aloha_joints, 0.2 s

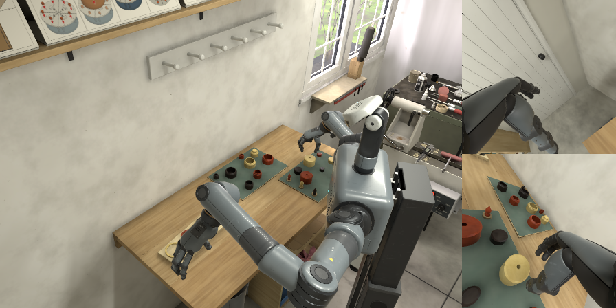R joints -30 33 56 98 72 -79 -48, 217 -678 958, 0 -1 -100, 100 2 0, 52, tips 17 13 124, 27 81 125, 6 81 125, -13 40 67. L joints 76 96 -59 112 -108 97 -92, 507 339 1230, 0 -1 -100, -56 -83 1, 96, tips 17 13 122, 29 -106 123, 6 -107 125, -18 -107 121. Torso joints 773. Camera 236 1043 2169, 18 -78 -60, -97 -24 2
[1.326, 1.670, -1.023, 1.963, -1.892, 1.699, -1.602, 1.00, 0.017, 0.013, 0.122, 0.029, -0.106, 0.123, 0.006, -0.107, 0.125, -0.018, -0.107, 0.121, -0.525, 0.573, 0.979, 1.703, 1.255, -1.379, -0.843, 0.54, 0.017, 0.013, 0.124, 0.027, 0.081, 0.125, 0.006, 0.081, 0.125, -0.013, 0.040, 0.067, 0.773]

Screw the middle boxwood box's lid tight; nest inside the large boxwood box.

[1.326, 1.669, -1.023, 1.963, -1.893, 1.699, -1.602, 1.00, 0.017, 0.013, 0.122, 0.029, -0.106, 0.123, 0.006, -0.107, 0.125, -0.018, -0.107, 0.121, -0.616, 0.536, 1.079, 1.676, 1.339, -1.425, -0.960, 0.54, 0.017, 0.013, 0.124, 0.027, 0.081, 0.125, 0.006, 0.080, 0.125, -0.013, 0.040, 0.066, 0.773]
